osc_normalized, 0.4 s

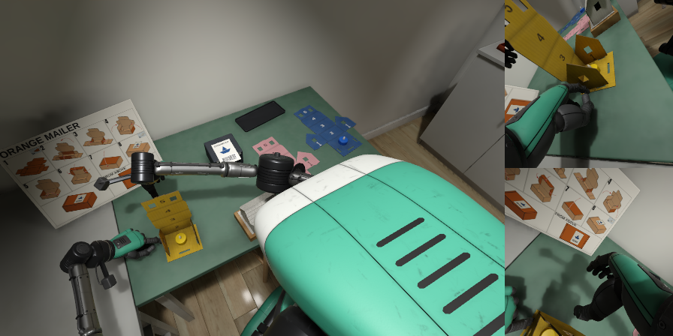R 613 44 162, -10 6 -99, 89 -44 -11, 70, tips 15 4 124, 21 89 126, 4 89 125, -12 89 122, -27 91 109. L 559 187 6, 0 -5 -100, 2 100 -5, 0, tips 32 -78 94, 29 -111 121, 5 -40 64, -10 -38 59, -22 -38 55. Base. Camera 91 170 861, 40 -44 -80, -75 -66 -2

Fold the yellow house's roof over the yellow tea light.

[-0.143, 0.066, -0.020, 0.017, 0.040, -0.001, -0.46, 0.000, 0.000, 0.000, 0.000, 0.000, 0.000, 0.000, 0.000, 0.000, 0.000, 0.000, 0.000, 0.000, 0.000, 0.000, -0.002, 0.001, -0.003, 0.000, 0.000, 0.000, 1.00, 0.000, 0.000, 0.000, -0.005, 0.007, 0.002, 0.000, 0.000, 0.000, 0.000, 0.000, 0.000, 0.000, 0.000, 0.000, 0.000, 0.000, 0.000]
